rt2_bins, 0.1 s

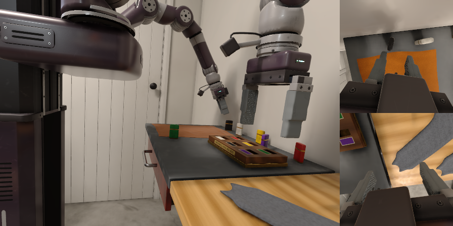R 373 -292 933, 0 1 -100, 0 -100 -1, 94. L 600 229 903, 39 -13 -91, -30 -95 1, 40. Base. Camera 122 -559 978, 23 97 -12, 97 -23 7

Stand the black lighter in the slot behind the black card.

0 129 123 127 128 128 128 0 131 127 124 128 128 126 146 128 128 128
